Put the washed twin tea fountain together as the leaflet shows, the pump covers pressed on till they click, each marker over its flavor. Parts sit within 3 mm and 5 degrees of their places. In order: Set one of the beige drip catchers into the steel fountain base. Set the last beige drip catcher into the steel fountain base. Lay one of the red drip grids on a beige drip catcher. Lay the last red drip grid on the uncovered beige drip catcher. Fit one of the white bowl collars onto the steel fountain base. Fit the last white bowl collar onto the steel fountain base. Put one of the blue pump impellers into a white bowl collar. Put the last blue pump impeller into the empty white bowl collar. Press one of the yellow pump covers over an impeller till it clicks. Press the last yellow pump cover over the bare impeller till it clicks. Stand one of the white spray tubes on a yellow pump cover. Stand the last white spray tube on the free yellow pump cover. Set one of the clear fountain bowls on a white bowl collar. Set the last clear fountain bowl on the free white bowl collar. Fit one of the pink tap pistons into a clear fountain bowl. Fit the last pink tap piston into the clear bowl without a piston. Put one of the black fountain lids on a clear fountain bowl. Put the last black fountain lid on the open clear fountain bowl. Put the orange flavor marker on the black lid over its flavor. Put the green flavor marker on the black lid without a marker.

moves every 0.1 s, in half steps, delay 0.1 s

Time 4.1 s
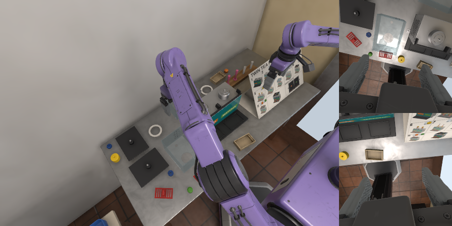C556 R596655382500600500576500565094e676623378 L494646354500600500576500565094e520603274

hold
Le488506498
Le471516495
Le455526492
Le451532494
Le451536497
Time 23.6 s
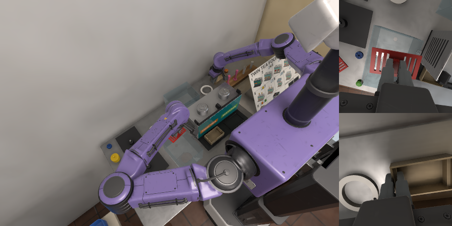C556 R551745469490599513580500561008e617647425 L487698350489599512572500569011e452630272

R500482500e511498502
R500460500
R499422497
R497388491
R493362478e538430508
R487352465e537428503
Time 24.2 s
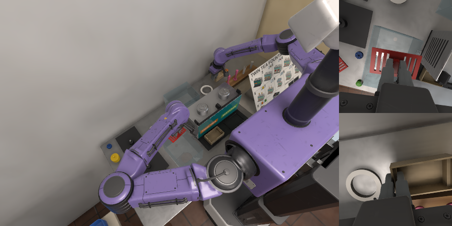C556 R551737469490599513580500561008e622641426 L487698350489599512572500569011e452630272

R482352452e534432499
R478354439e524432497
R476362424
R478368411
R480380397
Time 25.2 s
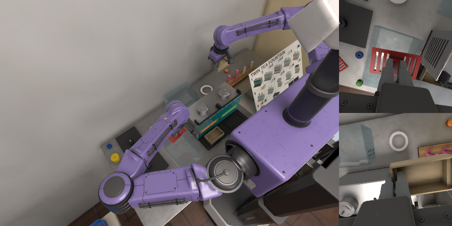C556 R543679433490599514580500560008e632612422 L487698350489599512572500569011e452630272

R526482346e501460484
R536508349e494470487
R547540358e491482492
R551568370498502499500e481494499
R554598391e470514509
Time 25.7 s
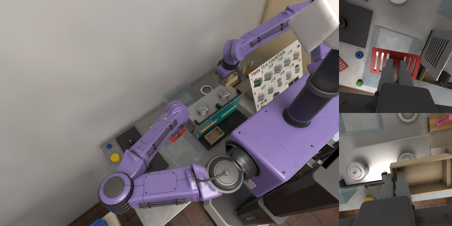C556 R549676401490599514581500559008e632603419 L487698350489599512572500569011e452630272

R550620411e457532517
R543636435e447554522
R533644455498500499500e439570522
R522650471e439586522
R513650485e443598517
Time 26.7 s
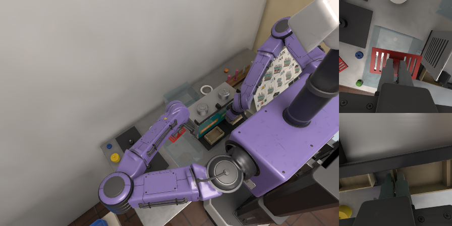C556 R561731380491599513581500558008e611630425 L487698350489599512572500569011e452630272

hold
R500502500
R500500500
hold
R500502500
R501508503504500501500
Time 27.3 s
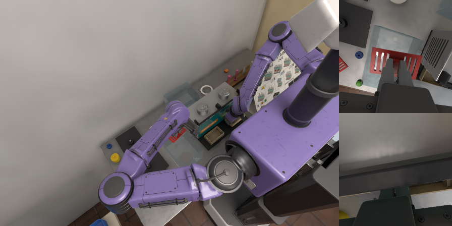C556 R560735380491599513581500558008e610632425 L487698350489599512572500569011e452630272

R499518504507500500500
R499524504512500501500
R499526504512500501500e479522496
R501522503e486522496
R500516500e492516497
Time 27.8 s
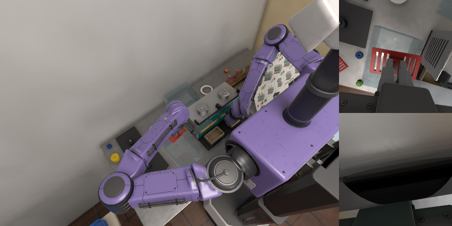C556 R560739381490598518581497558008e607635424 L487698350489599512572500569011e452630272

R501508496501500498500e494510498
R498502492
R497502493493500500500
R498506496484500502500
R499508502484500502500
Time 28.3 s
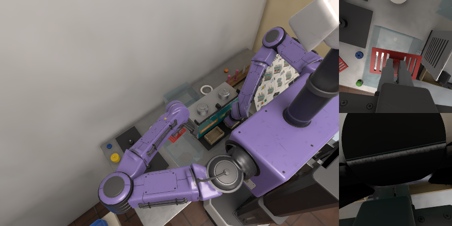C556 R560741380491598518581497558008e606638424 L487698350489599512572500569011e452629272

R501506503490500501500
R501504503
hold
hold
hold
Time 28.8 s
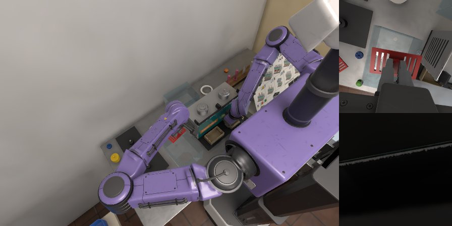C556 R560742381491599512581500558008e610638425 L487698350489599512572500569011e452630272

R500500500500500500508 L503498502
R500500500 L505498503
L507498504
L507498504
L507496504
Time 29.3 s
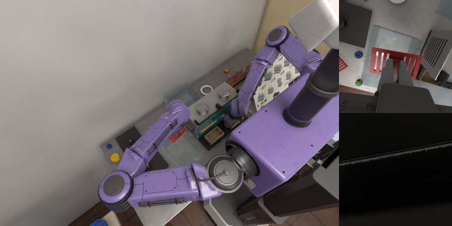C556 R560742381491599512581500558016e609638425 L488697351489599512572500569011e451629273

R501496498500500500506 L508496503
R502480497 L508496503
R504456493 L508498503
R508420491500502500500 L507498504
R511386488498504499540e531424501 L508498506
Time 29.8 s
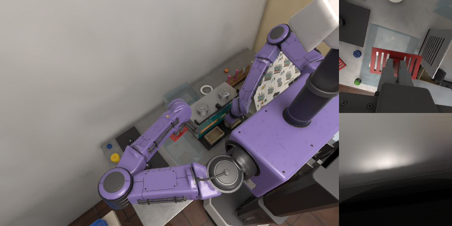C556 R561737380491599512581500558022e610635425 L490697351489599512572500569011e451629275

R504360491498508499540e538406497 L508496506
R494346501497514498518e546396490 L509496504
R482344519494520494500e550394483 L514494507
R470346538492524494500e556406477 L527492511
R465356559490530493500e559426477 L557486526500502500500
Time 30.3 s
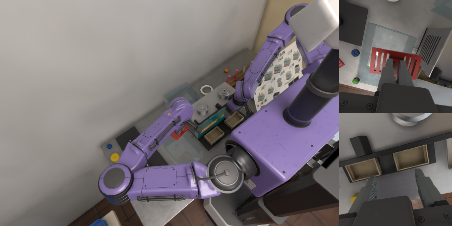C556 R560710380492599511585501552070e619615424 L491696352489599512572500569011e451628277

R465366580487532494500e558448479 L590478539500504500500
R474384608487536494500e560464482 L625478548500506500500
R484406629489536495500e558482489 L646484548500506500500
R498440646492534497500e552504494 L660500542500508500500e558474672
R512474655494528498500e545522501 L662518534501510498500e579488666
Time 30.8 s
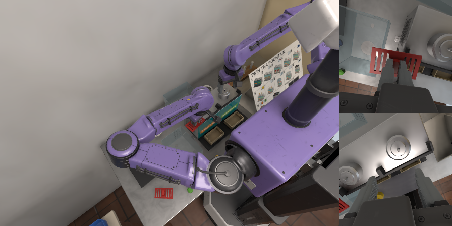C556 R554680401499600503596500527070e632604420 L515692361489599512575501567011e454622301

R520512658496522499500e535536509 L659540532501512498500e593510656
R522536654498518499500e521542512 L652558535501512498500e603528644
R517552639498512499500 L641578541501510498500e608550626
R511556620500508500500 L630592551501508498500e612570606
R504546587 L616602561501506498500e611580586
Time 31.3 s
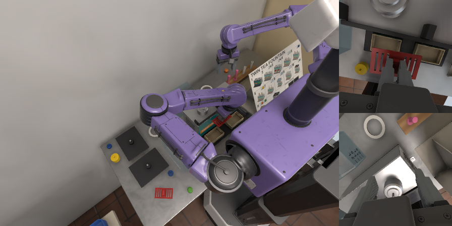C556 R557684434500600499599500513070e638611421 L548703369489599512579501561011e475624335

R500534558 L603608569501506498500e608588565
R498518528 L584604573e597584546
L565594568e578574528
R499502502 L541574549e552558513
L522552532
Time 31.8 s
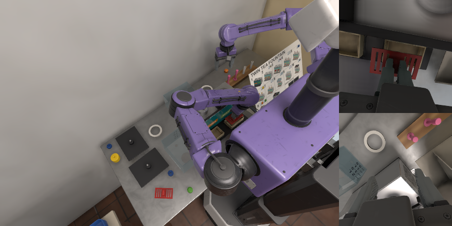C556 R558690444500600500599500512070e637615423 L567724383490599512581501558011e498641350

L507530514
hold
hold
hold
L497508501502500504500
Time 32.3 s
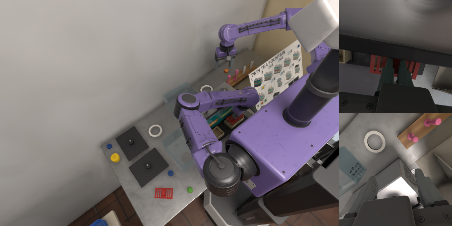C556 R558690444500600500599500512070e637615423 L570731387490599513581500558011e502646351

L496516502504500508500
L495522504505498511500
L495522504505498511500
L496518502
L498514499
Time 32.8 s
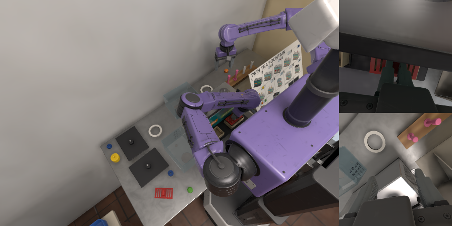C556 R558690444500600500599500512070e637615423 L569734387484598516581504559011e505646351

L504508498
L509504497
L508506498496500492500e492516494
L503510499493500486500
L496512502494500487500
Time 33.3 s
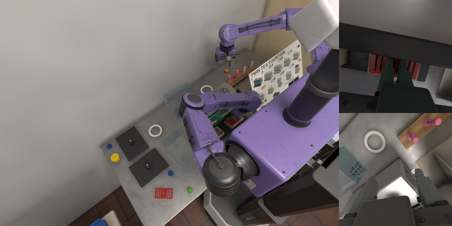C556 R558690444500600500599500512070e637615423 L570736387485598516581503559011e507648352

L494512501
L496506499499500497500
hold
L500500500
hold
